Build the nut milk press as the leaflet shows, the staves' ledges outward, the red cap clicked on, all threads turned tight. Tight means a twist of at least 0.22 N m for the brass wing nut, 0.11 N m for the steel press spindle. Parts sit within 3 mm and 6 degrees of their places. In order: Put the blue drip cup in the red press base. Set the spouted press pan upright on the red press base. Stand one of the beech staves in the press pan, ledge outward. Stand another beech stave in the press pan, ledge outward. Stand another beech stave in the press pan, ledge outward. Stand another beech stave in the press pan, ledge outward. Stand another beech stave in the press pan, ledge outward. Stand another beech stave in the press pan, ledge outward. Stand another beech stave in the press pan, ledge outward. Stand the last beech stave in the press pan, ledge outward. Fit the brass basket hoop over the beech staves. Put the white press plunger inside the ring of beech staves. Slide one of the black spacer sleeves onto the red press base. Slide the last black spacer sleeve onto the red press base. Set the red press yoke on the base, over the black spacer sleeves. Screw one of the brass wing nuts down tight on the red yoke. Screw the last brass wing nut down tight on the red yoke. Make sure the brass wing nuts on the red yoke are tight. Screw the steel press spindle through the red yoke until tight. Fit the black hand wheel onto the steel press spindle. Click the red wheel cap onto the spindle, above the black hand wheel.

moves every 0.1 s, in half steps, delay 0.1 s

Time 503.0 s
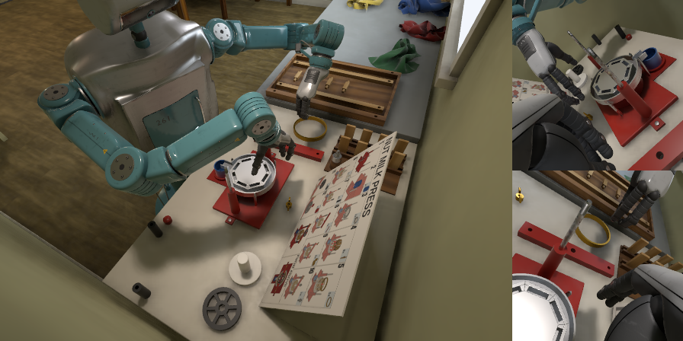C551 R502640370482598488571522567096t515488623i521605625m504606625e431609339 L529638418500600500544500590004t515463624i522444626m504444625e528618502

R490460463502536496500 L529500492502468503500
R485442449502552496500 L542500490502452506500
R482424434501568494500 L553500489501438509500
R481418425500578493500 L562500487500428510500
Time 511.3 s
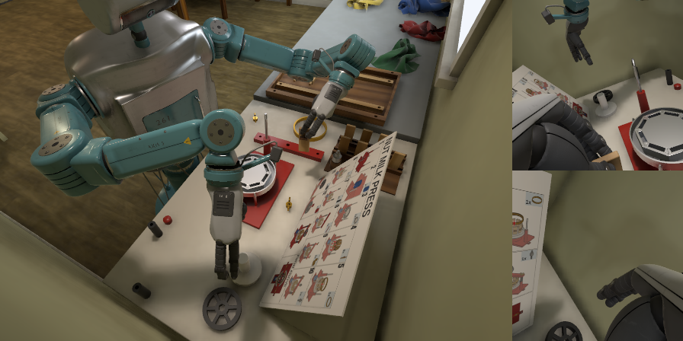C551 R485622304500600500488500401096t515488623i521605625m504606625e415586327 L525628388460592503536513592003t514463625i520446626m504444625e532626463

L424512483496580501500e495466432
L425514485497580502500e494454433
L423516486497580502500e489450427
L422516484497580502500e481450422
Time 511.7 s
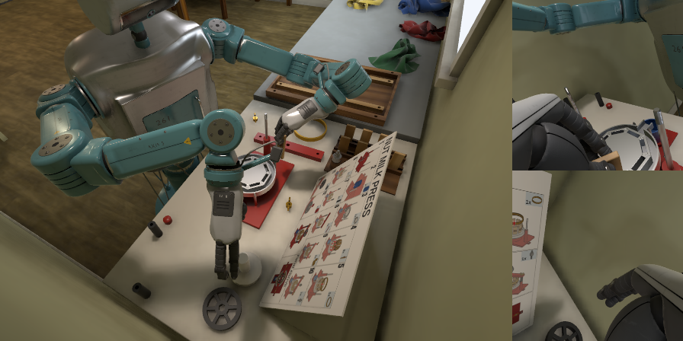C551 R485622304500600500488500401096t515488623i521605625m504606625e415586327 L509631385467592523582516556003t514463625i520446626m504444625e531620447

L422516484497580502500e470452418
L422514484500580503500e458448414
L422514487500580503500e448450414
L430514489500570503500e445454424
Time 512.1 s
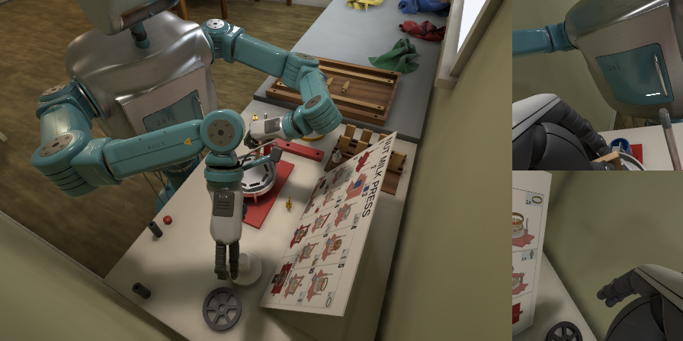C551 R485622304500600500488500401096t515488623i521605625m504606625e415586327 L493634383483592537598518500003t514463625i520446626m504444625e525610430

L443512492500558503500e448450439
L459508495500542503500e458454456
L475506496498528501500e470468472
L489504498e487486485
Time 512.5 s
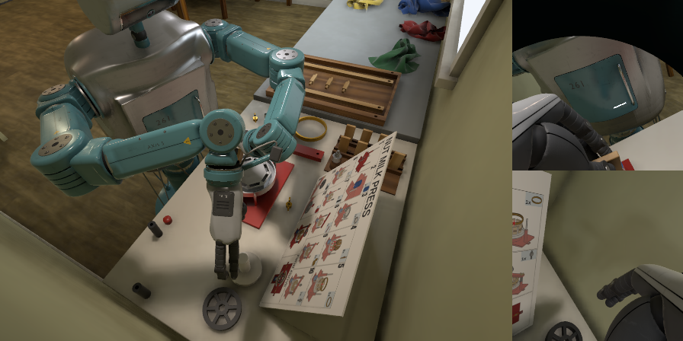C551 R485622304500600500488500401096t515488623i521605625m504606625e415586327 L481636381499591541588520458003t514463625i520446626m504444625e514599416

Le496496495
L500500500
L500500500500500500500
L500500500
